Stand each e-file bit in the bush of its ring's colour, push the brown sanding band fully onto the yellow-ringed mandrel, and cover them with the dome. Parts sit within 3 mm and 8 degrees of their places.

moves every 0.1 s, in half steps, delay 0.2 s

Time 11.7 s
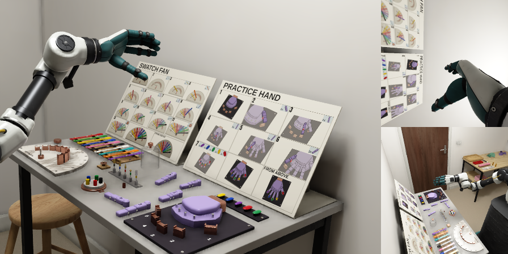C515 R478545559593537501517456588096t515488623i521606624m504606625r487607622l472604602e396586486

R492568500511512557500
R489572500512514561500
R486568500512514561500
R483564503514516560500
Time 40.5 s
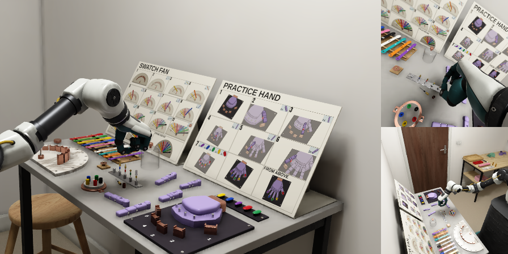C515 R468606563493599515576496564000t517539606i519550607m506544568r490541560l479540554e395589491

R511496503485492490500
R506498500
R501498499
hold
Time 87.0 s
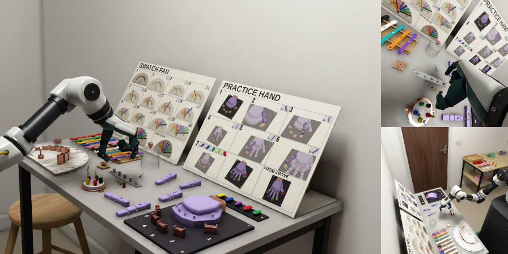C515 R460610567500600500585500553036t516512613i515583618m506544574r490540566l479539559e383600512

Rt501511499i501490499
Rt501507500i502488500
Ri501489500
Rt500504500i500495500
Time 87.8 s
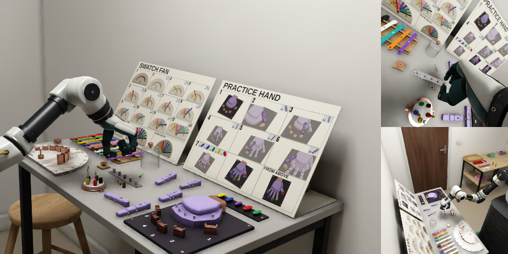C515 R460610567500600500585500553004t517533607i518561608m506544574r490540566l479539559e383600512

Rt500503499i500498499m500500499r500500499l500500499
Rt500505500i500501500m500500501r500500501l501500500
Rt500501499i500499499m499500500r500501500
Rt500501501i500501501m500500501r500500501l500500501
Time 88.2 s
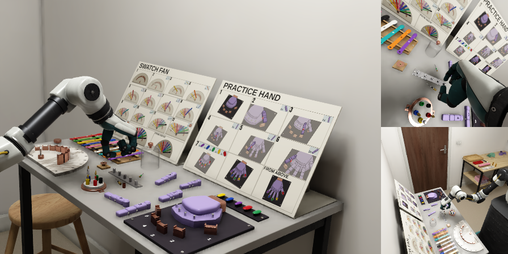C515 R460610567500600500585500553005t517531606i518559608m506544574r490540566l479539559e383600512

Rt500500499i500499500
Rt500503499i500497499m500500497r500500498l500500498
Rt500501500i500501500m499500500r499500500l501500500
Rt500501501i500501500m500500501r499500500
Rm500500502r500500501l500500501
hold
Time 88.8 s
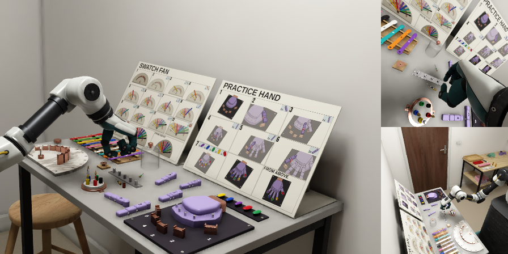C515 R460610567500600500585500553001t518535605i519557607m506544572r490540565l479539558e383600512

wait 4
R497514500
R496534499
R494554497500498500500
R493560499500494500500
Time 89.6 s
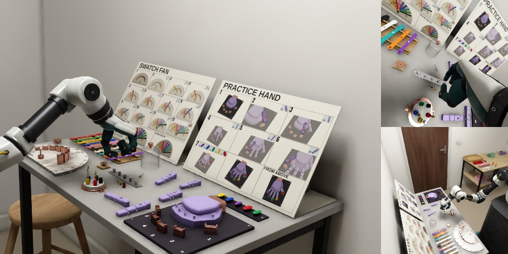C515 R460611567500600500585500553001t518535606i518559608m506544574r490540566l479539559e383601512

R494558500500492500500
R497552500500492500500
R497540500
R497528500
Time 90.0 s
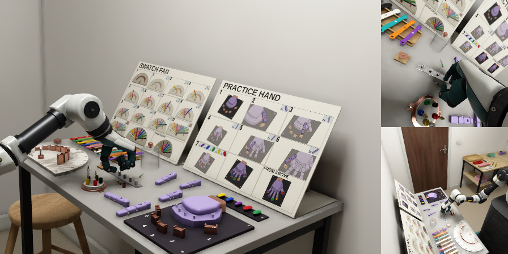C515 R459622566500600500583500556001t518535606i518559608m506544574r490540566l479539559e379603510

R497512500
hold
hold
hold
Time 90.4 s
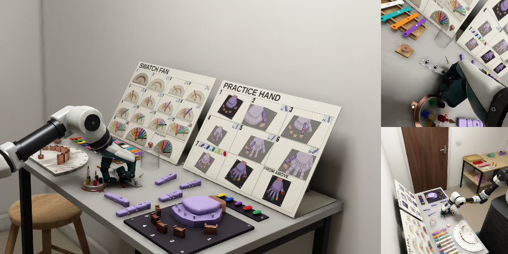C515 R459629566500600500582500558001t518535606i518559608m506544574r490540566l479539559e376603509

R499498501
hold
R499500501
R497500500
R497500500
R497500500
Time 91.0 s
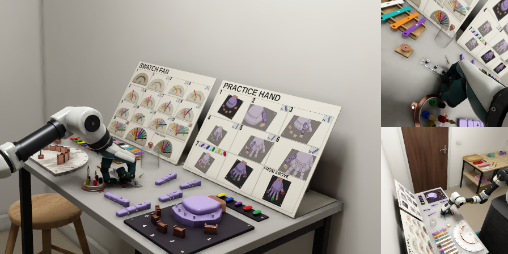C515 R459629566500600500582500557001t518535606i519559607m506544574r490540566l479539559e376603509

hold
Ri499501501
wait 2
Rt500505500i500496501
hold
Rt500504500i501495500
Ri501495500
Rt500502500
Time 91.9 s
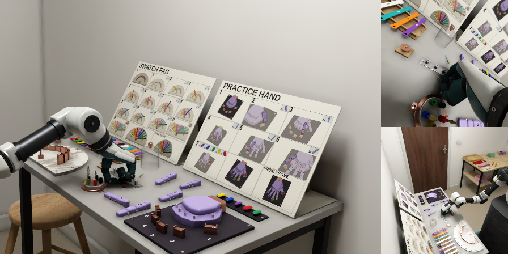C515 R459629566500600500582500557000t518539606i519556608m506543574r490540566l479539559e376603509

Rt500500499i500499500
Rt500501498i500498498m500500499r500500499
Rt500503497i500497497m500500497r500500497l500500497
Rt501503498l501500497
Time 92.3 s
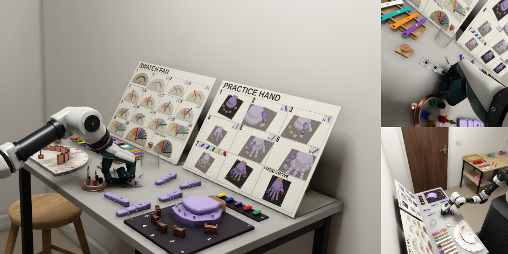C515 R459629566500600500582500557000t517539606i519554608m506543574r490540566l479539559e376603509

Rm500500497r500500497
Rm500500497r500500497l501501498
Rm500500497l500500498
Rm500500497r500500497l500500498
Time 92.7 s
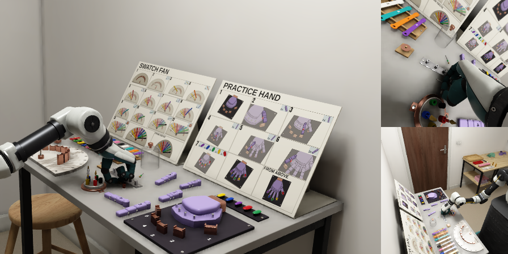C515 R459629567500600500582500557000t518539606i519553607m506544570r490540562l479539556e376603509

Rm500500497l500500498
hold
Rm500500497r500501498l500501498
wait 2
R497490500t500503499m500501500r499502499l500501500
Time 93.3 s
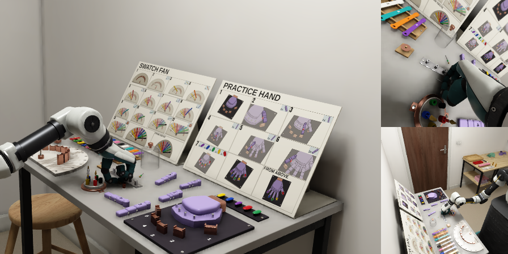C515 R459629567500600500582500557000t518539606i519553607m506544566r490540559l479540553e376603509

R497482500t500502499i500497499
R499476499m500500501r500501501
R499474501i500498499l501499501
R499470501m500500502
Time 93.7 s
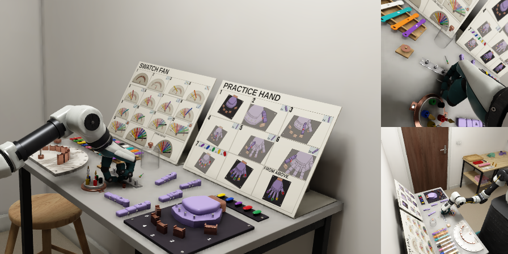C515 R459628566500600500582500557000t518539606i519553608m506545565r490542557l478541552e377603509

R499462501r500500501
R497450500t500502500l500500501
R497440500m500500501
R499438501
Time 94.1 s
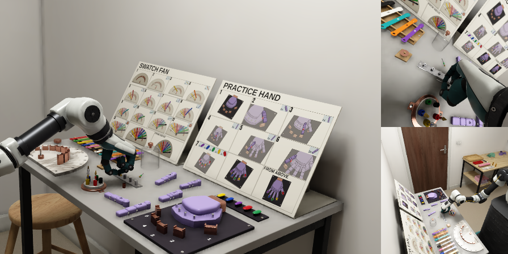C515 R459622566500600500582500557000t518539606i519553608m507544567r490542559l479540553e378603509

R499442501r500499501
R499456501
R496472501
R497486500
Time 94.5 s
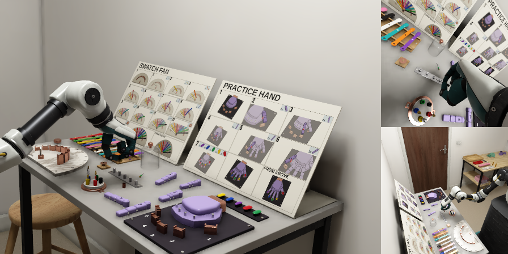C515 R459611566500600500582500557000t517539606i519554608m507544567r490541560l478540554e383601510

R497492500
hold
hold
hold
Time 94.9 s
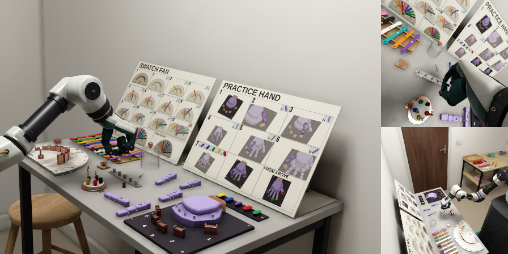C515 R459609566500600500582500557000t517539606i519554608m507544567r490541560l478540554e384600510

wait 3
R503498500489496489500
R508498500479492479500
R514496500472490471500
R518496499471490470500
R524498496469490471500
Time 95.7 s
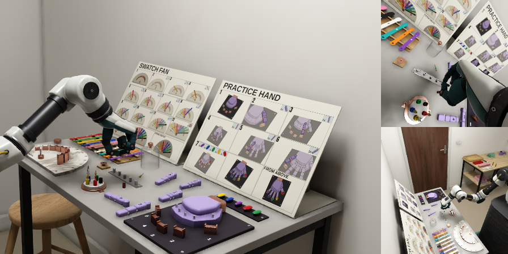C515 R460609566506600494580499559000t517539606i519554608m507544567r490541560l478540554e383601514

R527500493471488473500
R530498493472488471500
R530500493472490471500
R527504493472490471500
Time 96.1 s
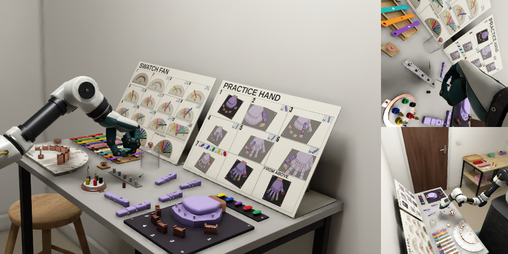C515 R466609565525594476575497566000t517539606i519554608m507544567r490541560l478540554e379602522

R527508493471490470500
R523516495472490471500
R516522496472490471500
R506526497472488471500
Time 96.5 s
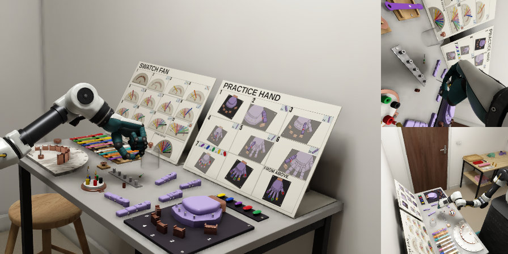C515 R473610563544581461570496572000t517539606i519554608m507544567r490541560l478540554e375603525

R497526500471488470500
R493524501472490471500
R494520503473490473500
R496514501483492483500
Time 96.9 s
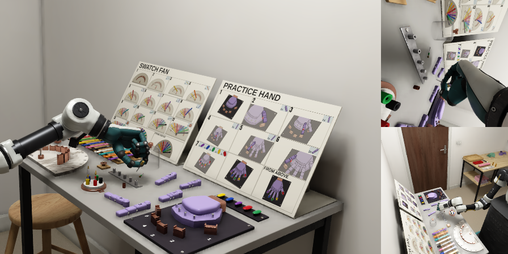C515 R476614561561563451564498577000t517539606i519554608m507544567r490541560l478540554e369605525

R497510500
hold
hold
R497498500
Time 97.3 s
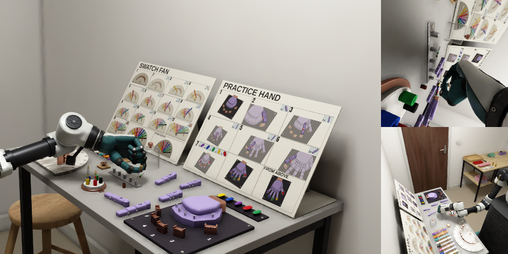C515 R476617562570548448560500580000t517539606i519554608m507544567r490541560l478540554e364607524

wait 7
R499496501
hold
hold
hold
hold
hold
hold
R497498500
R494502500
R494504500
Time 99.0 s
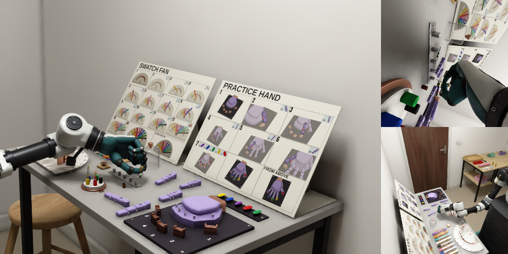C515 R476618562570548448560500580000t517539606i519554608m507544567r490541560l478540554e364607524

hold
R497500500
R499502499
hold
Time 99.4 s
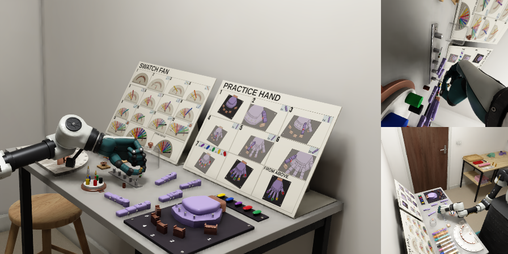C515 R475619562570548448560500580000t517539606i519554608m507544567r490541560l478540554e364607524

hold
hold
hold
hold
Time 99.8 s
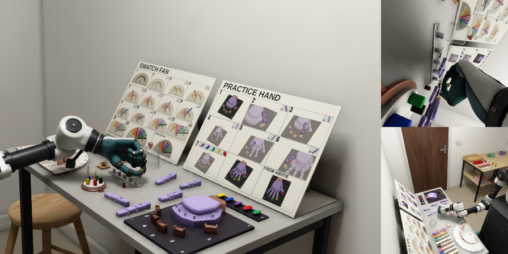C515 R475620562570548448560500580000t517539606i519554608m507544567r490541560l478540554e364607524

hold
R499496501
R499498501
R497498503
R494496503
hold
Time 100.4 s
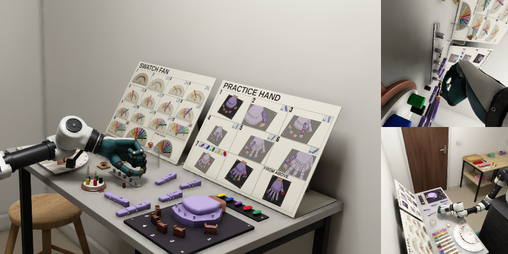C515 R476620562570548448560500580000t517539606i519554608m507544567r490541560l478540554e364607524

R493496501
R491496503
hold
R493496504
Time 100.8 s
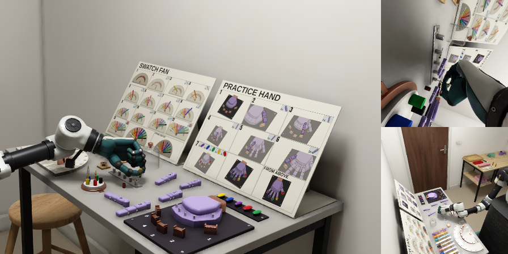C515 R475620562570548448560500580000t517539606i519554608m507544567r490541560l478540554e363607524

hold
R493498504
R493498501
R493500501
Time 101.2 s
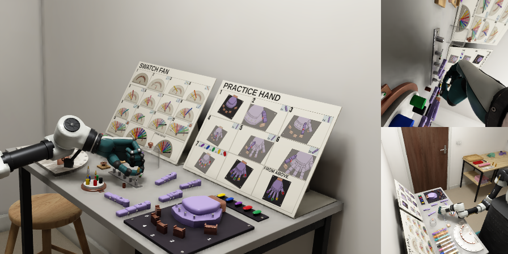C515 R474620563570548448560500580000t517539606i519554608m507544567r490541560l478540554e362607525

R496500501
R499502501
R499502501
hold
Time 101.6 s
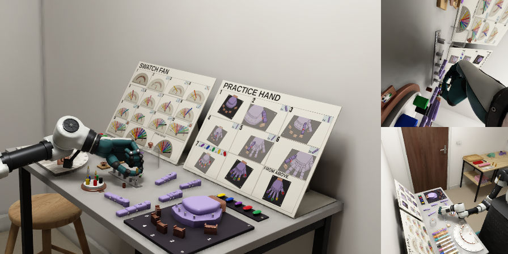C515 R473620563570548448560500580000t517539607i519554608m507544567r490541560l478540554e362607525

hold
hold
hold
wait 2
Rt500501499i500499499
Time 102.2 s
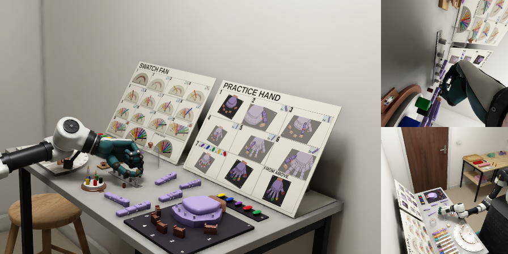C515 R473621563570548448560500580000t517539607i519554608m507544567r490541560l478540554e362607525

Rt500501500i500499500
Rt500498500i500502500
Rt500495501i499504500
Rt500491501i499509500m500500502r500500501l500500501
Rt500494500m500499503r500500502l500500502
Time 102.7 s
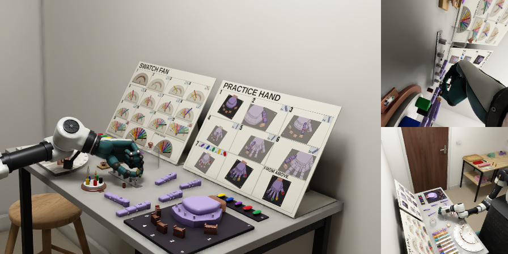C515 R473621563570548448560500580000t517538607i519554608m507544567r490541560l478540554e362607525

Rt500496499m500499505l500500503
Rr500500502l500500502
Rm500500503r500500502l500500502
Rr500500502
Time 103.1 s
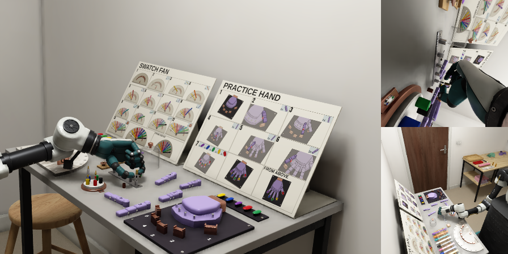C515 R473621563570548448560500580006t517531606i518563608m507543571r490541562l478540557e362607525

Rm500500502r500500502
Rr500500502l500499501
R497494500504506501500
R499486501514516506500r500499501
R497480503524524510500l501500501
R499474504530526510500l501500501
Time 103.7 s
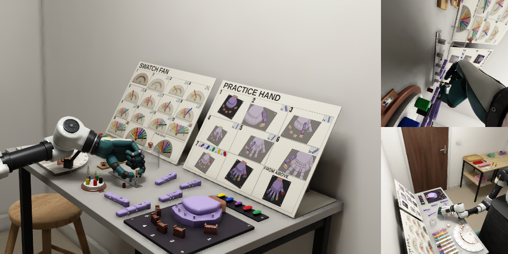C515 R473621563569550447561499579007t517531606i518563608m507543574r490541565l478539559e362607525

R497472503530526510500
R497468503527526510500
R496466504527528510500
R496466510528528512500
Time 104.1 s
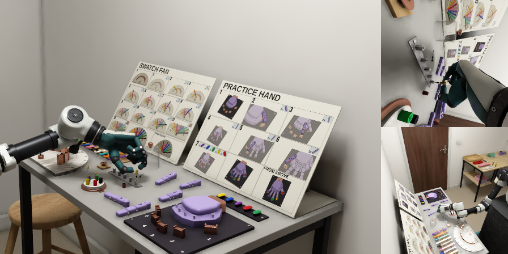C515 R473617563555564447574490566007t517531606i518563608m507543574r490540566l479539560e365606529

R496468513528528512500
R498470518528526512500
R500476520527526510500
R501482524527526510500
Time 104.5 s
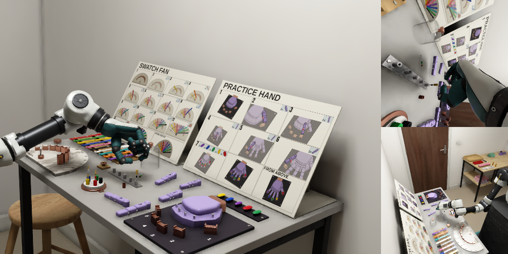C515 R472612565541578452586485549007t517531606i518563608m507543574r490540566l479539560e369603535

R503488525528526512500
R501492527528526512500
R503494525527528510500
R503496523527528510500
